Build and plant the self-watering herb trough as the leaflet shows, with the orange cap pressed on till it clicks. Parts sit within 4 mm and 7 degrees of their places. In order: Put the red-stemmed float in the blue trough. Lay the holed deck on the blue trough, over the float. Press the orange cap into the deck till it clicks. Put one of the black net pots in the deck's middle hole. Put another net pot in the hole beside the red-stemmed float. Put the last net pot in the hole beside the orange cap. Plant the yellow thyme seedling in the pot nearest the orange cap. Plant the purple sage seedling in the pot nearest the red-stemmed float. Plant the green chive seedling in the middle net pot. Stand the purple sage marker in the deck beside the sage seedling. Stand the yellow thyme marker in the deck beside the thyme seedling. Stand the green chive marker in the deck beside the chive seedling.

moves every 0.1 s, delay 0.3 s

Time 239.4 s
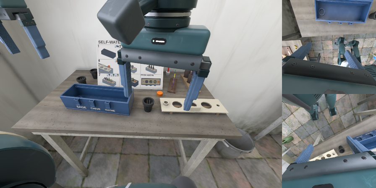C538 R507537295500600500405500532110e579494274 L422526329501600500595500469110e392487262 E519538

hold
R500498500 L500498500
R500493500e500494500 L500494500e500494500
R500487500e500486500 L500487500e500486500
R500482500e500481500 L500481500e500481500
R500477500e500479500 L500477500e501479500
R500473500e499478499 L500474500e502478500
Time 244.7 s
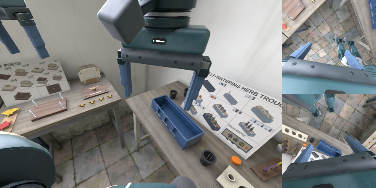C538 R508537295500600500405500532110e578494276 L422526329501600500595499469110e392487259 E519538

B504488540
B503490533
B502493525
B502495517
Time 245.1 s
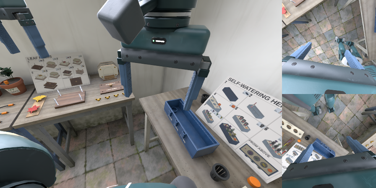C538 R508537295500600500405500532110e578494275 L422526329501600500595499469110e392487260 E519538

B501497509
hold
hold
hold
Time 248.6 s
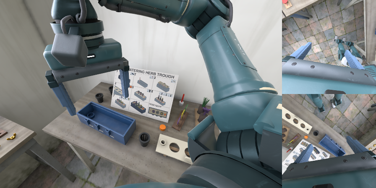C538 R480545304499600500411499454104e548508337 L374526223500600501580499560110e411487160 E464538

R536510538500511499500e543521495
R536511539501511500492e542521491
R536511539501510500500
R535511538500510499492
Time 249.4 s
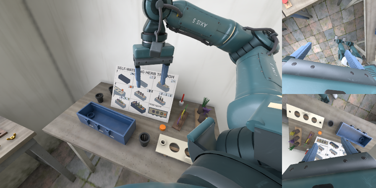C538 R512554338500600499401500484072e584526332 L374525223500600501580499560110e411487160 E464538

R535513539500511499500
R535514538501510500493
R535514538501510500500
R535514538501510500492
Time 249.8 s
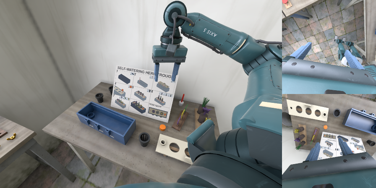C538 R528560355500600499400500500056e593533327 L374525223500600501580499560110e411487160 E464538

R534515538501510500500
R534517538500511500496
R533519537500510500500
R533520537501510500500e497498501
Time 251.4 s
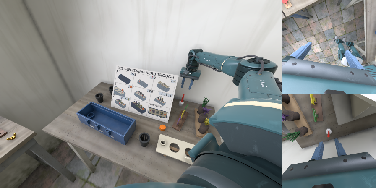C538 R575610404500600499410501544037e587543331 L374526223500600501580500560110e411487160 E464538

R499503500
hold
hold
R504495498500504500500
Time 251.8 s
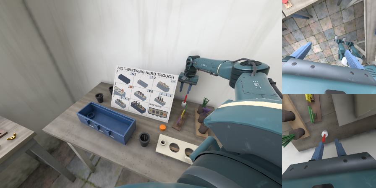C538 R575615404500600500410500544037e586544332 L374526223500600501580500560110e411487160 E464538

R509491496500509500500
R512490494500512500500
R514492494500514500500
R511498495500512500500
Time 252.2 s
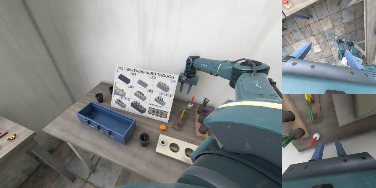C538 R576614403500600499412501548037e588543331 L374526223500600501580500560110e411487160 E464538

R507503497500509500500
R503506498500506500500
R502506499
R501505500
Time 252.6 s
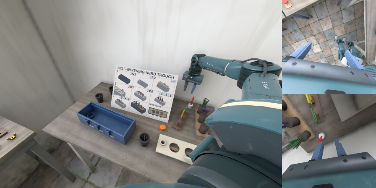C538 R581612401500600500422500563037e591543328 L374526223500600501580500560110e411487160 E464538

R500503500
hold
hold
hold
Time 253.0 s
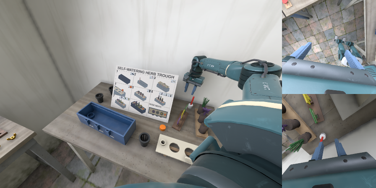C538 R582614400500600500425500566037e591543328 L374526223500600501580500560110e411487160 E464538

R506495498500497500500
R512491495500493500500
R516491493500488500500
R516494492500485500500
R514500493500487500500
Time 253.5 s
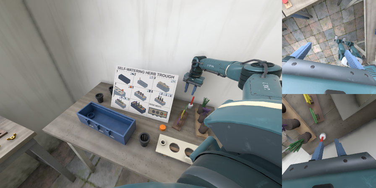C538 R584613400500600500423500564037e593543326 L374526223500600501580500560110e411487160 E464538

R510506496500491500500
R505508498500495500500
R502507499500498500500
R500505500500499500500
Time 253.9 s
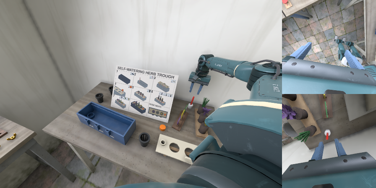C538 R590611397500600500412500548037e597542324 L374526223500600501580500560110e411487160 E464538

R500503500
hold
hold
hold
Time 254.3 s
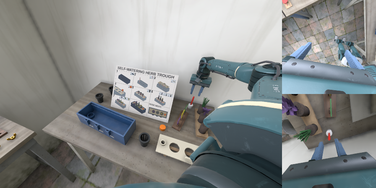C538 R591614396500600500410500545037e597543324 L374526223500600501580500560110e411487160 E464538

R500512500
R500525499
R500530500
R500527500
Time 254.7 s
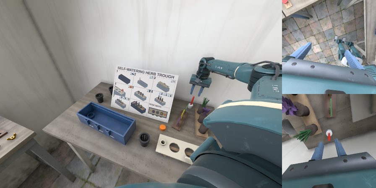C538 R591616396500600500411500545037e596543324 L374526223500600501580500560110e411487160 E464538

R500519500
R499511500
R500505500
R500503500e498497503
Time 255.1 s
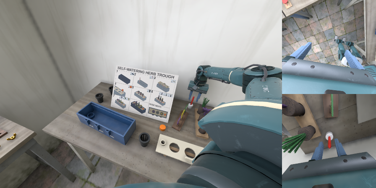C538 R591627396500600500410501544037e593546326 L374526223500600501580500560110e411487160 E464538

R500501500
hold
hold
R500500499500500500470
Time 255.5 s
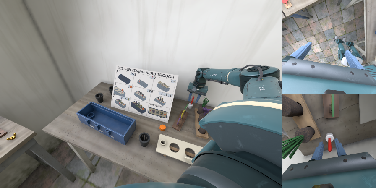C538 R591629396500600500410500545037e593545327 L374526223500600501580500560110e411487160 E464538

hold
R500500500
hold
hold
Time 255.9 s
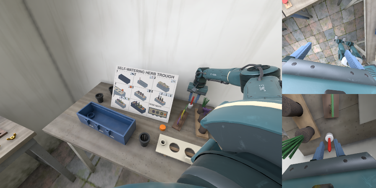C538 R591629396500600500410500545023e593545327 L374526223500600501580500560110e411487160 E464538

hold
hold
R500500500500500500497
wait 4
R500486500
R500471500
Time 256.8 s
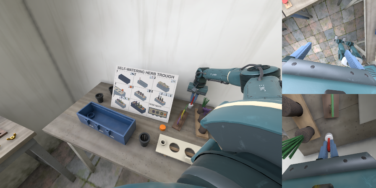C538 R591629396500600500411500545009e593545327 L374526223500600501580500560110e411487160 E464538

R497458499
R493450496
R488448493
R482451489
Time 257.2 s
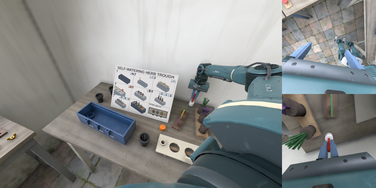C538 R590618396500600500410500545009e596543324 L374526223500600501580500560110e411487160 E464538

R473456485
R466463481
R460473478
R456483476
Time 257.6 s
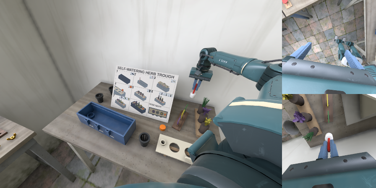C538 R582597391500600500411500545009e601540319 L374526223500600501580500560110e411487160 E464538

R453491474
R452498473
R452505473
R452509473
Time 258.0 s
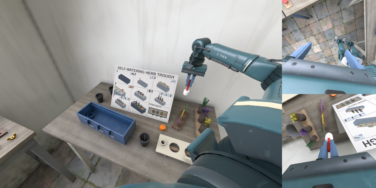C538 R563588381500600501411500545009e602540318 L374526223500600500580500560110e411487160 E464538

R453513474
R454517475
R456521475e484497515 Le500500500
R457523476
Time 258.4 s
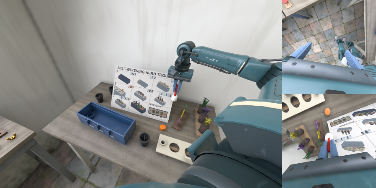C538 R542591370500600500411500545009e599540321 L374526223500600500580500560110e411487160 E464538

R458525477
R461529477
R468528482
R476527487
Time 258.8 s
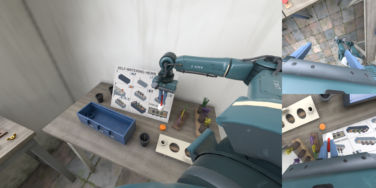C538 R523601359500600500411500545009e591539328 L374526223500600501580500560110e411487160 E464538

R486520492
R493513496
R498507499
R500503500
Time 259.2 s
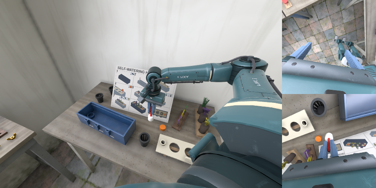C538 R513612353500600500411500545009e583542334 L374526223500600501580500560110e411487160 E464538

hold
R500500500
hold
hold
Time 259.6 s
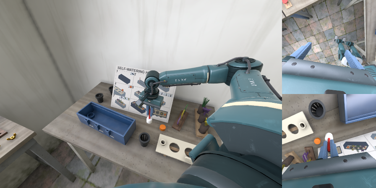C538 R512614353500600500411500545009e583542334 L374526223500600501580500560110e411487160 E464538

B501501498
B503504494
B506508487
B510512480
B513517474
B516521468
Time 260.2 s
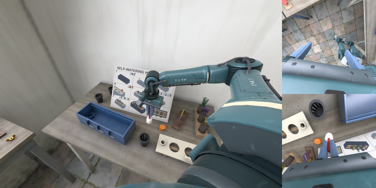C538 R512614353500600500411500545009e582542334 L374525223500600501580500560110e411487160 E464538

B519524462
B522526457
B525529452
B527531449
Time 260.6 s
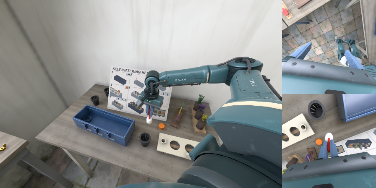C538 R512614353500600500411500545009e582542334 L374526223500600501580500560110e411487160 E464538

B528533446
B529534443
B530536441
B531536440
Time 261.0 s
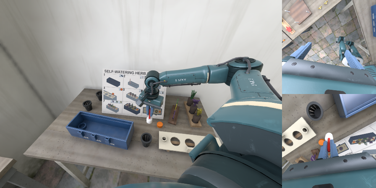C538 R512614353500600500411500545009e583542334 L374526223500600500580500560110e411487160 E464538

B531536440
B531536441
B530535443
B528533445
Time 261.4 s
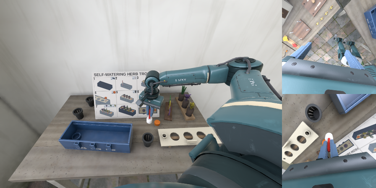C538 R512614353500600500411500545009e583542334 L374526223500600500580500560110e411487160 E464538

B527531447
B525530451
B522527456
B520524461
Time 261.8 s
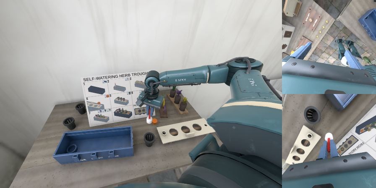C538 R512614353500600500411500545009e583542334 L374526223500600500580500560110e411487160 E464538

B517521466
B514518472
B511513478
B507509485
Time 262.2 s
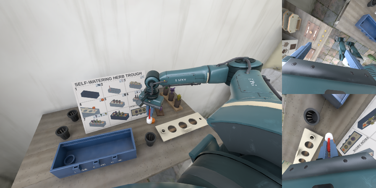C538 R512614353500600500411500545009e583542334 L374526223500600500580500560110e411487160 E464538

B504505492
R501500500
hold
hold
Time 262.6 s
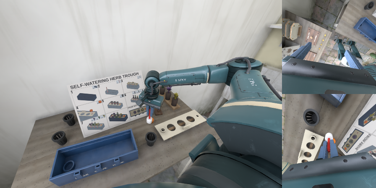C538 R512614353500600500411500545009e583542334 L374526223500600500580500560110e411487160 E464538

hold
hold
E501500
E516500
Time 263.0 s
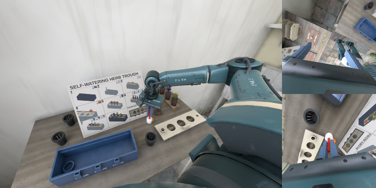C538 R512614353500600500411500545009e583542334 L374526223500600501580500560110e411487160 E464538

E544500
E578500
E605500
E615500
E608500
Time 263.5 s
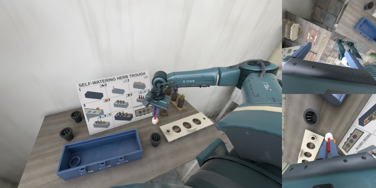C538 R531614350500600500418500558009e597542320 L374526243500600501588500547110e402487174 E473538

E582500
hold
hold
hold
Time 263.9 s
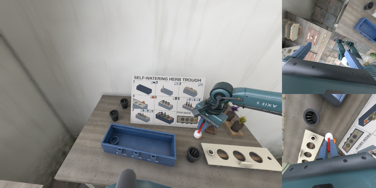C538 R581614323500600500453500588009e628542267 L393526297500600500600500502110e387487224 E499538

hold
hold
hold
hold
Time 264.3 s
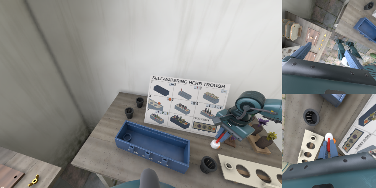C538 R588614317500600500459500591009e630542258 L399526305500600500600500495110e387487232 E504538

R492490501
R481480503
R467477505500501500500
R456480507500503500500
R450483508500504500500
R448486508500504500500e477493539
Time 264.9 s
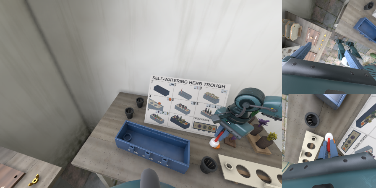C538 R582609318500600500460500591009e628541263 L399526305500600500600500495110e387487232 E504538

R447489508500504500500e472492540
R446491508500504500500
R447492508499505500500
R446492509500505501500
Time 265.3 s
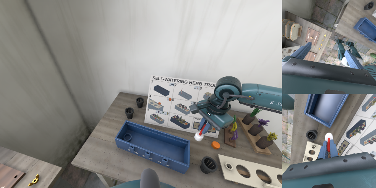C538 R560602321500600501465500594009e618539280 L398526305500600500600500495110e387487232 E504538

R447495508500504501500
R446496508500504501500
R446497508500505500500e455496526
R446498508500505500500
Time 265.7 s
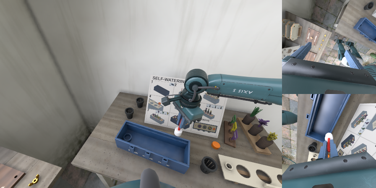C538 R537598325500600500471500596009e601537295 L399526305500600500600500495110e387487232 E504538

R445499509500504500500
R446501509500504501500
R447504508501504501500
R448507508
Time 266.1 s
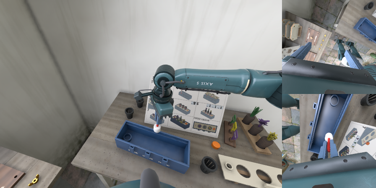C538 R513597329501600500478501598009e580536305 L399526305500600500600500495110e387487232 E504538

R455510507500501500500
R465513506500501500500
R480513504
R491510502
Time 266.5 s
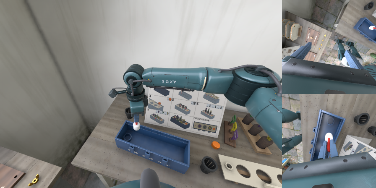C538 R490599332500600500483500598009e558539309 L399526305500600500600500495110e387487232 E504538

R498506501
R500503501
hold
R500501500
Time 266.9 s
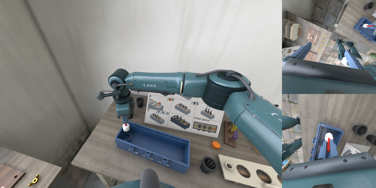C538 R482604334501600500484500599009e551541309 L399526305500600500600500495110e387487232 E504538

hold
hold
R501509501
R501520501
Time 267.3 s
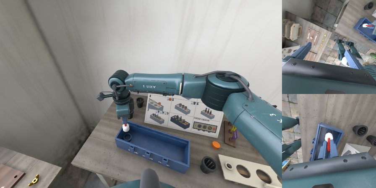C538 R482605334500600500484500599009e552542309 L399526305500600500600500495110e387487232 E504538

R501525501
R500525501
R500523500
R500519500
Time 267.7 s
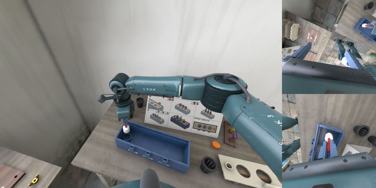C538 R482610334500600500483500599009e551545309 L399526305500600500600500495110e387487232 E504538

R500513500
R500507500
R500503500
R500502500
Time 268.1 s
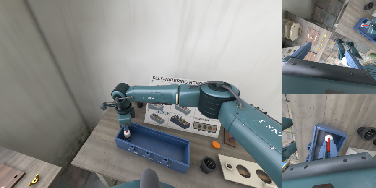C538 R482619334501600500483500599009e550550308 L399526305500600500600500495110e387487232 E504538

hold
hold
hold
R500501500
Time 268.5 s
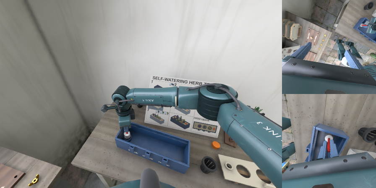C538 R482621334501600500483500599009e550550308 L399526305500600500600500495110e387487232 E504538

R500502501
R500503501
R500504500
R500505500
R500505500
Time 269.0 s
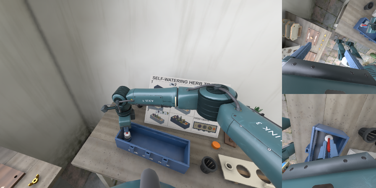C538 R482622334501600500483500599009e550551308 L399526305500600500600500495110e387487232 E504538

R500505500
R500505500
R500505500
R500504500
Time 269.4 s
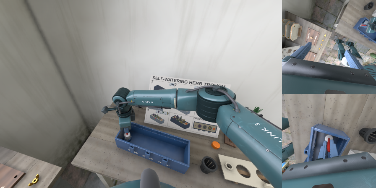C538 R482624334501600500483500599009e550552308 L399526305500600500600500495110e387487232 E504538

R500504500
R500505500
R500505500
R499505500
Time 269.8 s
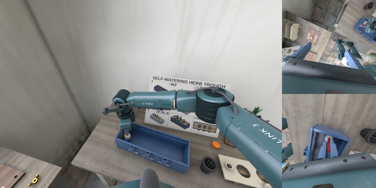C538 R482626334501600500483500599009e549553308 L399526305500600500600500495110e387487232 E504538

R499504500
R500500500
hold
hold
